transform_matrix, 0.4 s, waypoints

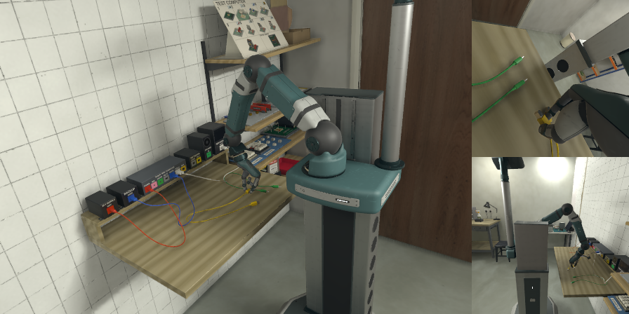R -12 -380 856, 25 -16 -96, -19 96 -21, 3, tips 15 33 124, 16 57 126, 7 45 63. Base. Camera 994 432 1589, -69 -60 -40, -61 78 -11
matrix: -0.950 -0.185 0.250 -0.012 -0.228 0.961 -0.157 -0.380 -0.211 -0.207 -0.955 0.856; gripper: 0.003; thumb: 0.015 0.033 0.124; index: 0.016 0.057 0.126; middle: 0.007 0.045 0.063
base: 0.000 0.000 0.000

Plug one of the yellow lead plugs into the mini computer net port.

matrix: -0.839 -0.391 0.378 -0.012 -0.494 0.839 -0.227 -0.387 -0.228 -0.377 -0.898 0.866; gripper: 0.000; thumb: 0.016 0.037 0.123; index: 0.016 0.053 0.124; middle: 0.007 0.045 0.066
